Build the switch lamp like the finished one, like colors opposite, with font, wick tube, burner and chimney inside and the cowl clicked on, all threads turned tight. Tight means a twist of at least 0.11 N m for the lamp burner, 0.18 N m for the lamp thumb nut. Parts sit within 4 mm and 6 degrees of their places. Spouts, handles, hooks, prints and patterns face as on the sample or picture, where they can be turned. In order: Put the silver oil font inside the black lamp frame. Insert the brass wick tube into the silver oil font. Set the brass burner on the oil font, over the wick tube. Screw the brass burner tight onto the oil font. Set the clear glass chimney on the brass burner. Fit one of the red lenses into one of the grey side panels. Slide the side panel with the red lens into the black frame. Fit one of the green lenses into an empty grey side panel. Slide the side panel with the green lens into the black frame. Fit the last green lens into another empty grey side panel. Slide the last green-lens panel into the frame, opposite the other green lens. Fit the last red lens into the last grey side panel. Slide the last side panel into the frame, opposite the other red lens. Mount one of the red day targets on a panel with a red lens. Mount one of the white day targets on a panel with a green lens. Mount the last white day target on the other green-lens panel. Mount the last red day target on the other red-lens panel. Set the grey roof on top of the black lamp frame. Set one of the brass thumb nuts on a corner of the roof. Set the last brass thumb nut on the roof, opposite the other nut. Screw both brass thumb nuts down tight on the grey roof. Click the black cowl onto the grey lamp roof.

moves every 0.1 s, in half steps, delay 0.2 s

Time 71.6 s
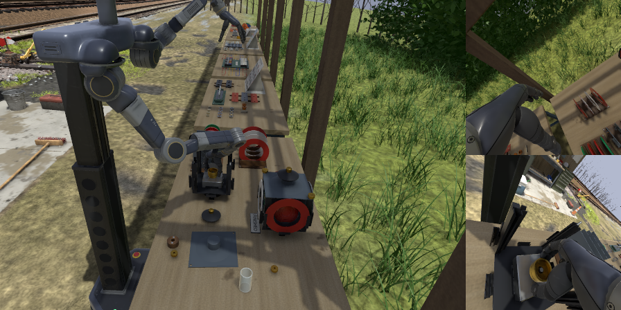C529 R488686541500600500419500558056t515511624i524582625m506582625r490540566l479539559e452627479 L504558655500600500400500503096t515512623i521394624m504394625r487393622l472396602e418555654

hold
hold
R498500498
Rt500505500i500495500m500495500
Rt500503500i500496500
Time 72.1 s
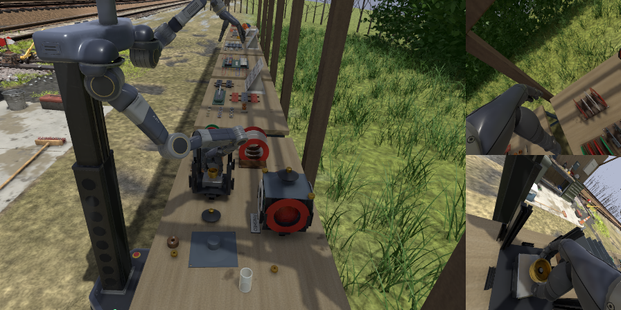C529 R488686541500600500415500552056t515511624i524582625m506582625r490540566l479539559e455624482 L504558654500600500400500503096t515512623i521394624m504394625r487393622l472396602e418555654

Rt500506500i500497500m500497500r500500499
Rt500503500i500496500m500496500r500501500
Rt500504500i500495500m500495500r500501500
Rt500499500i500495500m500495500
Rt500504499i500498499m500499499
Rt501512498i499497499m500497498r500500497l500500498
Rt501518497i499495499m500495498
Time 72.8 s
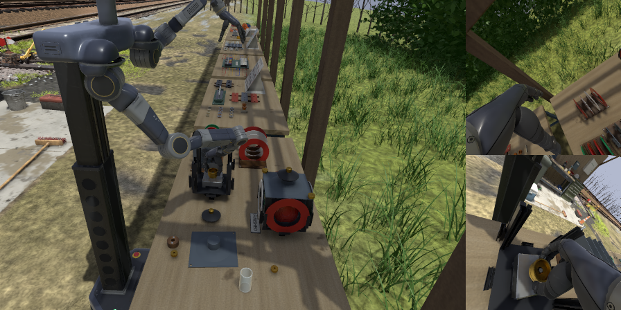C529 R488686541500600500415500552045t515515624i524575626m506575626r490541566l479539559e455624482 L504558655500600500400500503096t515512623i521394624m504394625r487393622l472396602e418555654

Ri499494499r500500497l501500497
Ri499492499m500492499r500500497
Rl501501498
R496498498500510500500m500492498r500500497l500500498
R496500498500546500500l500500498
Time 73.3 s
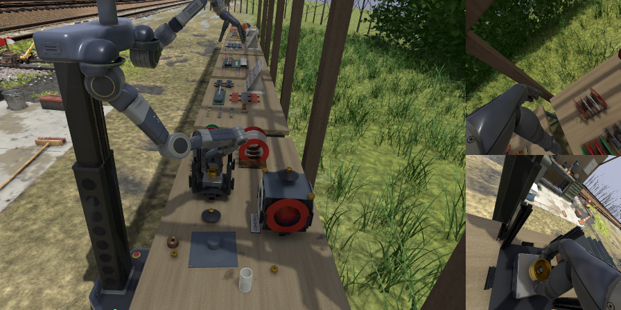C529 R488686541500600500415500552043t515518624i523576625m506576625r490541562l479539556e455624482 L504558655500600500400500503096t515512623i521394624m504394625r487393622l472396602e418555654

R498500498500584500500t501516497r500501497l500500498
R496500498500600500500
R496500498500602500500r500501497l500501498
R496500498500602500500
R496500498500602500500
